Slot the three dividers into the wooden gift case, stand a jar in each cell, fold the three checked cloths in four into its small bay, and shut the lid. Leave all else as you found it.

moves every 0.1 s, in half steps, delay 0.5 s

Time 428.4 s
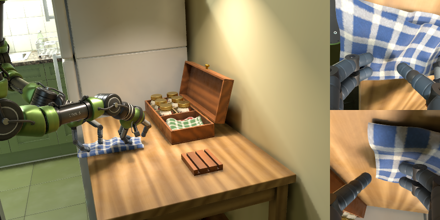C519 R464621537500585553406518471039t500472646i512528647m488528647e391560440 L425621525539591488588467535034t500526646i512475647m488475647e326547578

hold
hold
R499502499
hold
hold
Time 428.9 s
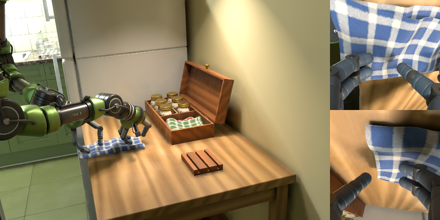C519 R464621538499585553406518469039t500472646i512528647m488528647e391560440 L426621522539591488588467535034t500526646i512475647m488475647e328548578

L499494499t500501500i500499500
L497490497t500502500i500497500m500498500
L494484497501500499500
L490482499504500496500t500503500i500497500m500497500
L482482499510500493500t500503500i500497500m500497500
L475486497515498490500t500503500i500497500m500497499
L469490495521498487500t500504500i500496500m500496499
L466492495522498486500
L466492495524498484500t500505500i500495500m500495500
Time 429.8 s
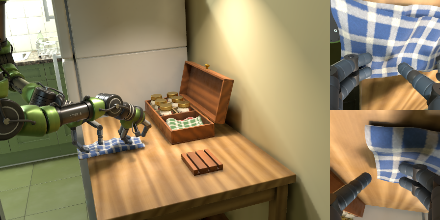C519 R464621538499585553406518469039t500472646i512528646m488528647e391560440 L426619522539591488588467535037t500528646i512473647m488473647e328548579

L465490496522498486500
L465490496522496486500t500505500i500495500m500495500
L465492496524496487500
L469500495520496488500t500504500i500496500m500495500
